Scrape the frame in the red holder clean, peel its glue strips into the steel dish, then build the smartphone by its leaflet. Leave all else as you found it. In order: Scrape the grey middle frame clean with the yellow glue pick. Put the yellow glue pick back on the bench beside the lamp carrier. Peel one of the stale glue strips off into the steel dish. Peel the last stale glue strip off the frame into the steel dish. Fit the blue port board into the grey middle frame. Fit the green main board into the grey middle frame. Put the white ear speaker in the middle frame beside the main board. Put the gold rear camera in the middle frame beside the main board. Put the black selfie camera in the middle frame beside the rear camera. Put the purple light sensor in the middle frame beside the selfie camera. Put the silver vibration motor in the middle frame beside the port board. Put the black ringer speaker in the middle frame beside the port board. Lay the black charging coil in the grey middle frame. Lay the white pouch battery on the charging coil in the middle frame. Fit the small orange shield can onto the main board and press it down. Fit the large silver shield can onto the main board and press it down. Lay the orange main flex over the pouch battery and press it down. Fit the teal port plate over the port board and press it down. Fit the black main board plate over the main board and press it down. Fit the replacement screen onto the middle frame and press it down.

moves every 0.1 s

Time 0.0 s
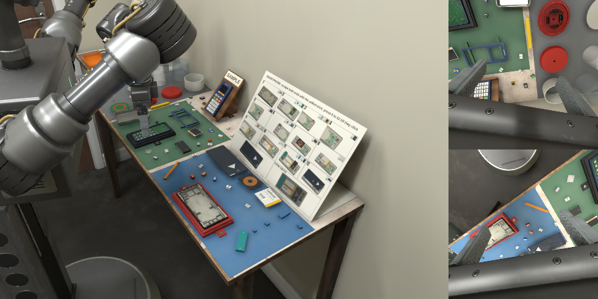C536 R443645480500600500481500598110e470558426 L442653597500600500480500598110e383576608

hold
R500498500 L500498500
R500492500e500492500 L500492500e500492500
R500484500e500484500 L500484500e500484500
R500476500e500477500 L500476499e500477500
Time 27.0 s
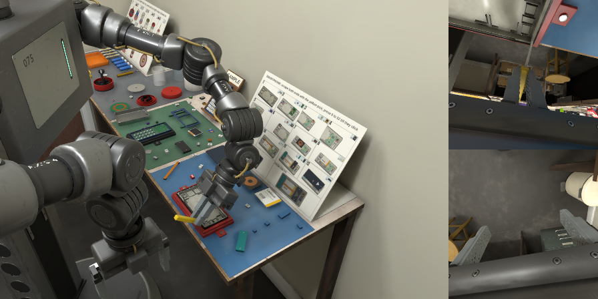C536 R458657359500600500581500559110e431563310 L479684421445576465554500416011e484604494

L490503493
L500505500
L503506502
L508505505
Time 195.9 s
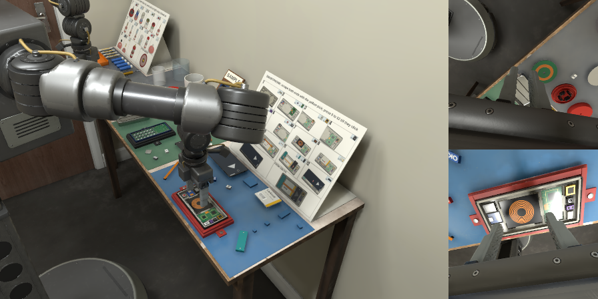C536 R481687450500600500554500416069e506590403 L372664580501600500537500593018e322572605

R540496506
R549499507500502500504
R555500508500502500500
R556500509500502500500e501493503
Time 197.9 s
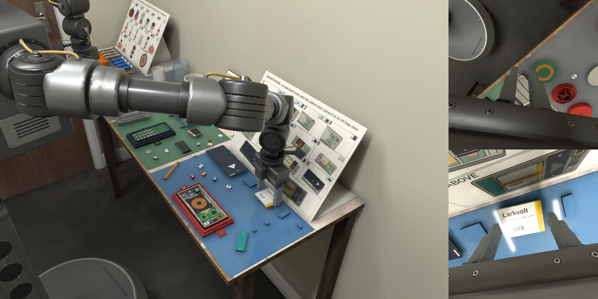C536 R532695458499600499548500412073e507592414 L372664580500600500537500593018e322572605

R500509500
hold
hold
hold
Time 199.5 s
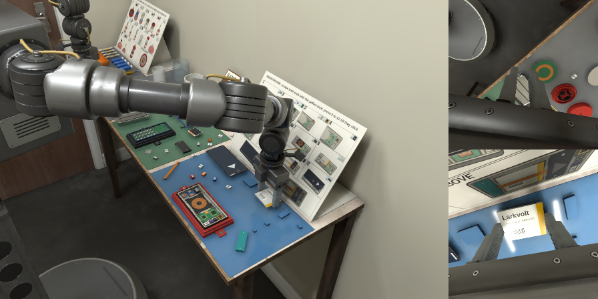C536 R532695458499600499548500412066e507592414 L372664580500600500537500593018e322572605

R479471497
R458480494500498500500
R443490491e498493473
R439496491500497500500e498495479
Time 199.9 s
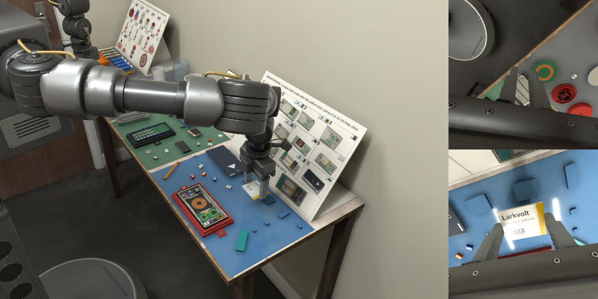C536 R519687456500600500549500413066e507587405 L372664580501600500537500593018e322572605

R437500490
R437500491500497501500
R437500491500497501500
R440501491
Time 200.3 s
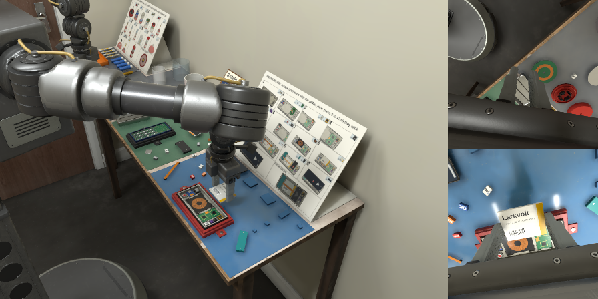C536 R495686453500600500553500415066e506588401 L372664580500600500537500593018e322572605

R453506492500498501500
R469511495
R485510498
hold
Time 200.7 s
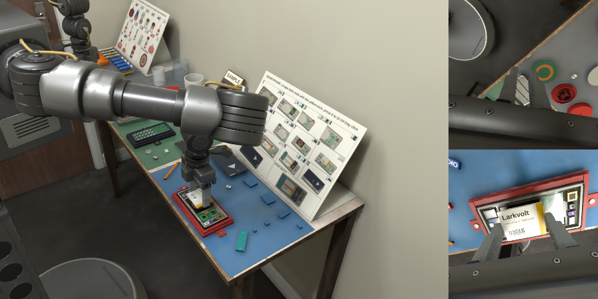C536 R481690451500600500554500416066e506592403 L372664580501600500537500593018e322572605

hold
hold
R499505500
R499510500
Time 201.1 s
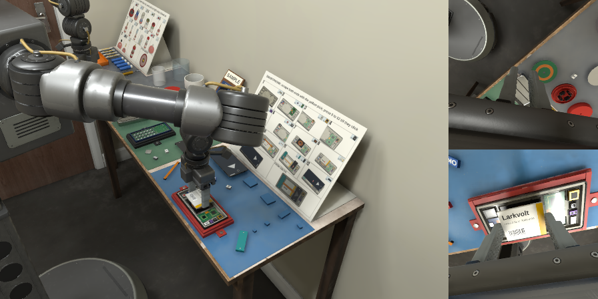C536 R481690451500600500554500416066e506593403 L372664580501600500537500593018e322572605

R500512500
R501509500e500502503
R500505500
hold
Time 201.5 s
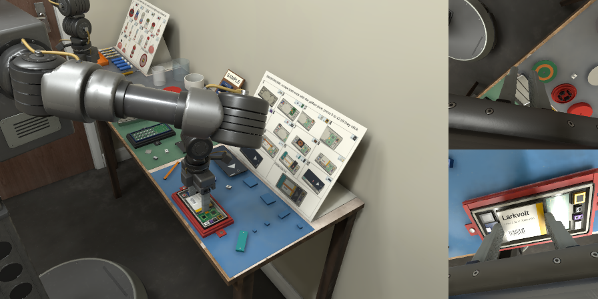C536 R481694451499600500554500416066e506594404 L372664580501600500537500593018e322572605

hold
hold
R500500500500500500503
hold
R499496499
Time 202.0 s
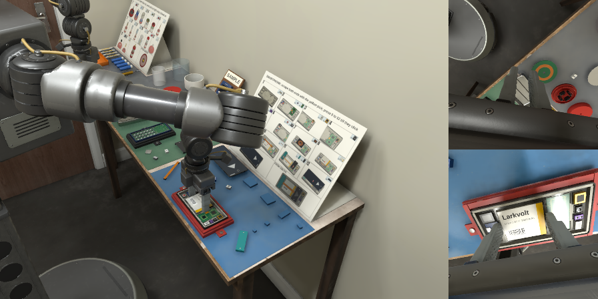C536 R481694451500600500554500416069e506594404 L372664580500600500537500593018e322572605

R498490498
R496485497
R494484496
R495487497
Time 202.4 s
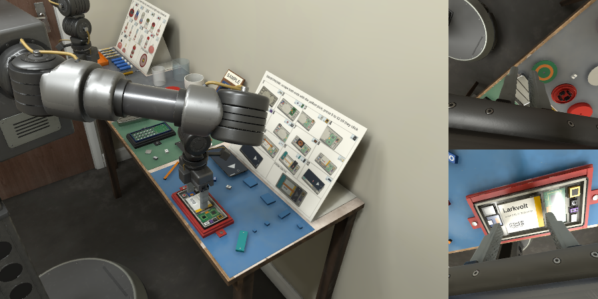C536 R480689450500600500554500416069e506592403 L372664580501600500537500593018e322572605

R497493498
hold
hold
hold
R501496510500501499497
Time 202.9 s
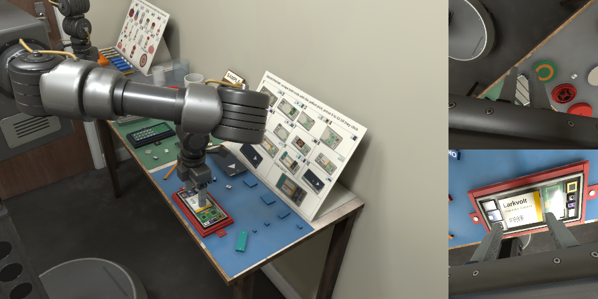C536 R479688449500600500554500416069e506591403 L372664580500600500537500593018e322572605

R501493523500503499492
R502493541500505500500
R503497553500507500494
R504499559500507500500
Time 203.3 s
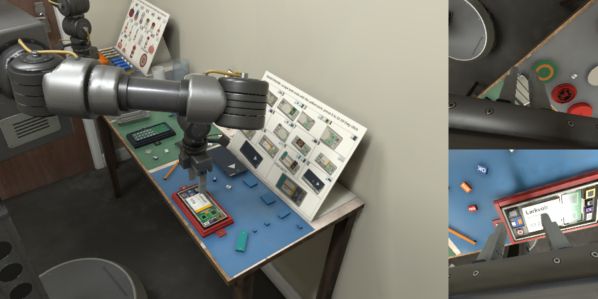C536 R480686463500600500549500413055e507590416 L372664580501600500537500593018e322572605

R503500560500507500494
R503500559500508500500e493499553
R503500559500508500494e490499552
R504499559500508500500e487499551
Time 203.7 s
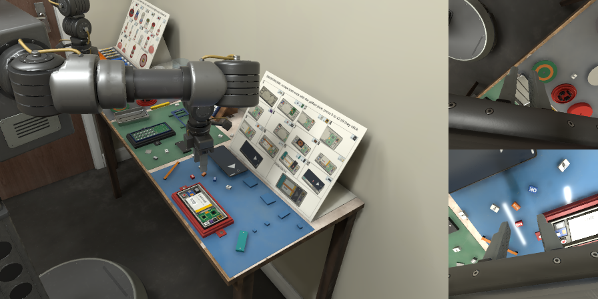C536 R481686486500600500540500408043e505590437 L372664580500600500537500593018e322572605

R504499560500507500494e484500551
R504500560501508499500
R504500560501508499494
R503499560501508499500
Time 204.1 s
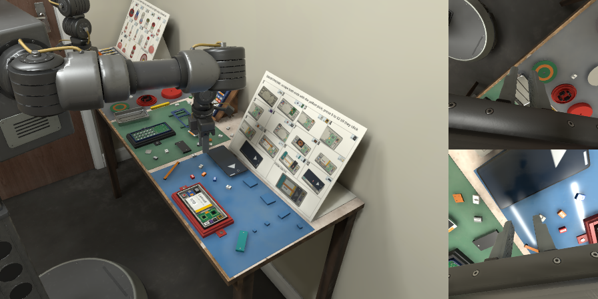C536 R483686509500600500530500405031e498591456 L372664580500600500537500593018e322572605

R503500559500507500494
R503502558500507500500
R503506554501507500500
R502514537501505499500
